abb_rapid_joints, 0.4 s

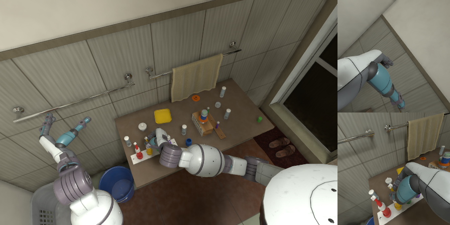R joints 48 11 -56 112 -12 -90 113, 657 142 172, 41 51 -76, 74 -67 -5, 0, tips 22 44 153, 25 69 155, 9 56 79. L joints 35 20 23 132 24 -68 88, 680 406 525, 85 -52 -10, -52 -86 3, 119, tips 21 13 152, 30 -130 154, 6 -130 154. Torso joints 506. Base. Camera 176 224 1106, 53 -23 -82, -42 -91 -2
T_ROB_R: MoveAbsJ [47.7,11.2,-56.2,112.1,-12.3,-90.2,113.3], vmax, fine, tool0;
T_ROB_R: g_MoveTo 0.0;
T_ROB_R: Set_thumb [22.3,43.6,152.6];
T_ROB_R: Set_index [24.7,69.4,154.6];
T_ROB_R: Set_middle [8.7,55.7,78.6];
T_ROB_L: MoveAbsJ [34.9,19.6,22.8,132.5,24.3,-68.3,88.4], vmax, fine, tool0;
T_ROB_L: g_MoveTo 119.0;
T_ROB_L: Set_thumb [21.4,13.5,151.9];
T_ROB_L: Set_index [29.9,-129.6,153.6];
T_ROB_L: Set_middle [5.8,-130.1,154.5];
Set_torso [505.7];
Set_base [0.0,0.0,0.0];

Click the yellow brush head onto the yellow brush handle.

T_ROB_R: MoveAbsJ [47.1,11.7,-57.0,110.6,-12.9,-88.1,114.6], vmax, fine, tool0;
T_ROB_R: Set_thumb [25.3,67.5,144.6];
T_ROB_R: Set_index [28.7,45.6,144.6];
T_ROB_R: Set_middle [8.7,55.8,78.6];
T_ROB_L: MoveAbsJ [35.2,19.7,22.8,132.3,24.3,-68.3,88.4], vmax, fine, tool0;
Set_torso [504.9];
